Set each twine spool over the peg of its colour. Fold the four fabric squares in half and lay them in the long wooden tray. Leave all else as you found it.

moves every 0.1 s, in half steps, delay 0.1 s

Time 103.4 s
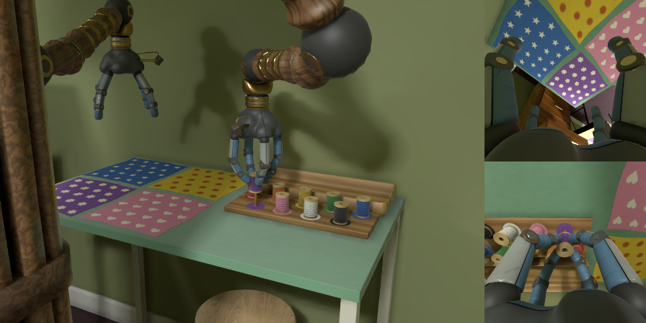C515 R506583529500600500469500595028t500476679i523499678m500524679r476500679e533497429 L408549589500600500590500456195t500610679i610500679m500390679r390500679e381511493

R499510498m499480490r519497490e502494510
R499510498
R499508498
R499508498
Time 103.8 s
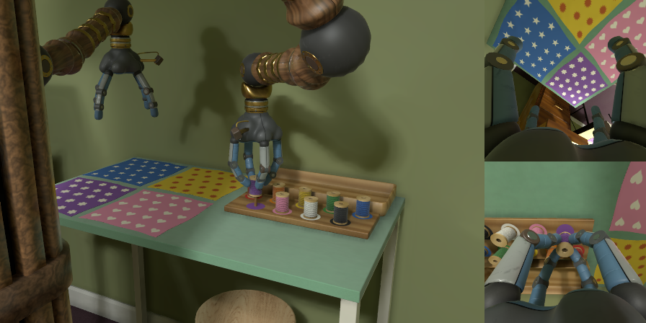C515 R506585529500600500468500595028t500476679i523499678m499524680r476500679e533497430 L408549589500600500590500456195t500610679i610500679m500390679r390500679e381511493

R499510498
R499510498
R499510496
R499508496
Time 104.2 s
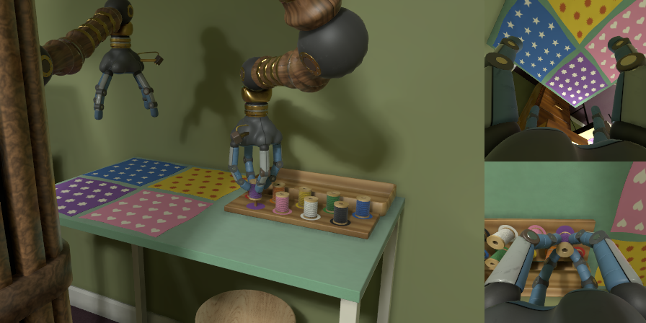C515 R506588529500600500468500595028t500476679i523499678m499524680r476500679e532497430 L408549589500600500590500456195t500610679i610500679m500390679r390500679e381511493

R499508498
R499510498
R499510498
R499510498
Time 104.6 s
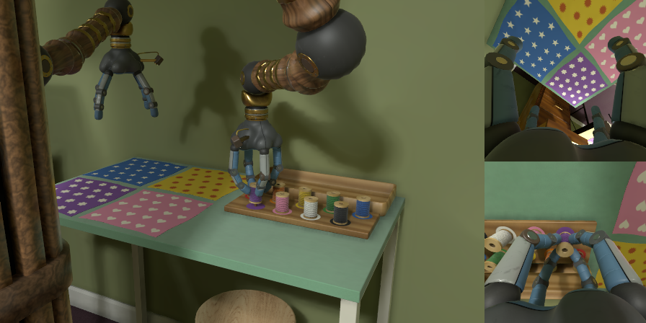C515 R507590529500600500468500595028t500476679i523499678m499524680r476500679e532498430 L408549589500600500590500456195t500610679i610500679m500390679r390500679e381511493

R499510498
R499508496
R499508498
R499508498
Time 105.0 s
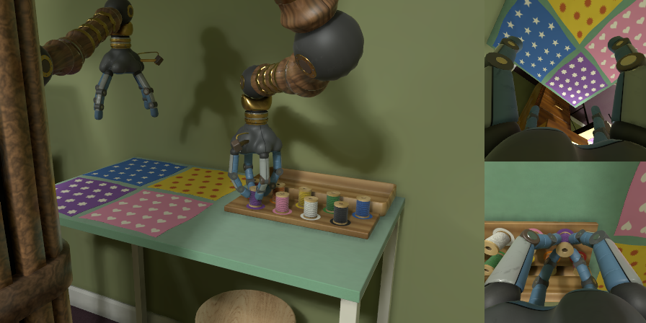C515 R506593529500600500468500595028t500476679i523499678m499524680r476500679e531498430 L408549589500600500590500456195t500610679i610500679m500390679r390500679e381511493

R499504498
hold
hold
R499498498
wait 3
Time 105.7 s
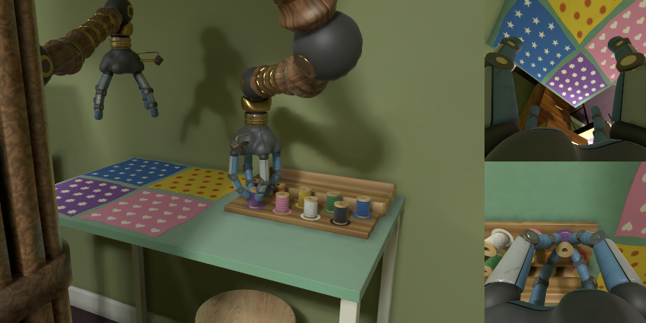C515 R506593529500600500468500595028t500476679i523499678m499524680r476500679e530498430 L408549589500600500590500456195t500610679i610500679m500390679r390500679e381511493

Rt500508496i490501495m500488494r512498494
Rt500501499i498500499m500498499r502500499
Rt500499500i501500500m500501500r499500500
Rt500499500i501500500m500501500r499500500
Rt500498500i502500500m500502500r498500500
Rt500498500i502500500m500502500r498500500
Rt500493499i508500499m500509499r492500499
Rt500494500i507501500m500507499r494500499
Rt500496500
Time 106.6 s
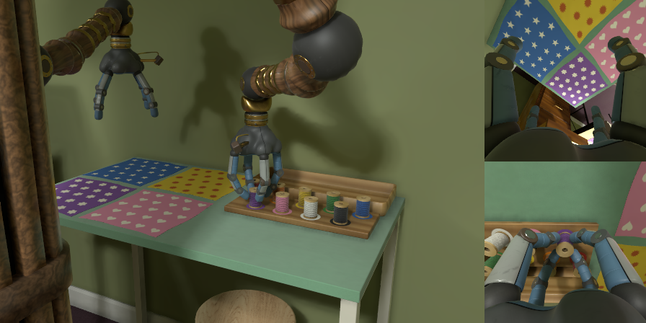C515 R506593529500600500468500595037t500471679i527499679m500528680r472500679e530498430 L408549589500600500590500456195t500610679i610500679m500390679r390500679e381511493

Rm500502500
hold
hold
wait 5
R499486498
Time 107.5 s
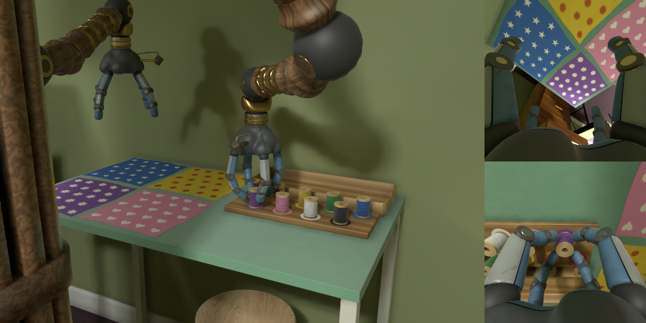C515 R506593529500600500468500595046t500467679i533500679m500533679r467500679e530498430 L408549589500600500590500456195t500610679i610500679m500390679r390500679e381511493

R499472498
R501464497
R498460494500502500500t500499500i502500500m500501500r499500500
R490456491501508502500
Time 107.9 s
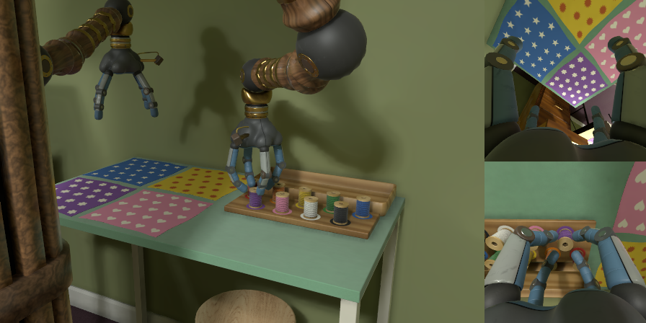C515 R506586529500600500469500595047t500467679i533500679m500533679r467500679e532498429 L408549589500600500590500456195t500610679i610500679m500390679r390500679e381511493

R483454483501514502500t500497500i503500500m500503500r497500500
R476460477500518500500
R473468474500518500500t500497500i502500500r497500500e495508487
R471478475498516501500i502500500m500502500
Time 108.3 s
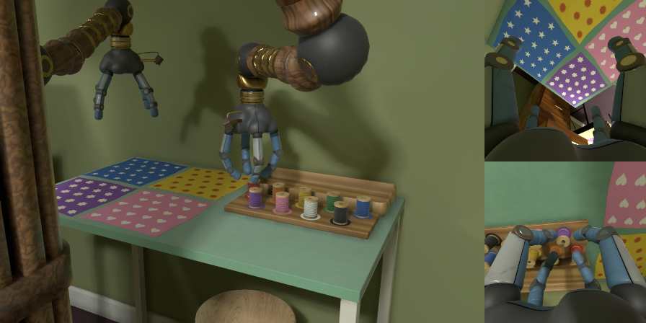C515 R502578525500600501481499598052t500464679i536500679m500536679r464500679e532500424 L408549589500600500590500456195t500610679i610500679m500390679r390500679e381511493

R473486476498518501500t500498500i503500500m500502500r498500500
R474492478498518501500i502500500r498500500
R477494479500516500500t500498500i502500500m500502500r498500500
R477494481499516498500
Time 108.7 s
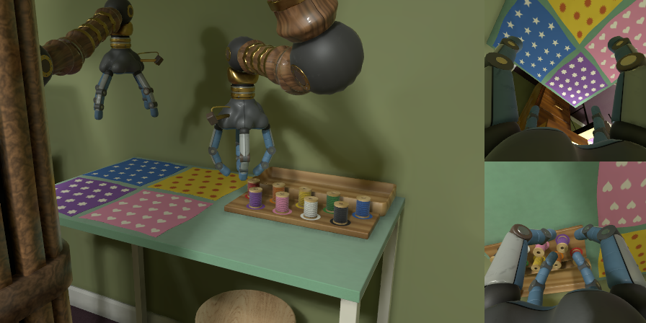C515 R497576521499600501493499600056t500462679i538500679m500538679r462500679e529502421 L408549589500600500590500456195t500610679i610500679m500390679r390500679e381511493

R478494483499514498500t500498500i502500500m500502500r498500500
R479496485500512500500
R484498487500512500500
R490498491
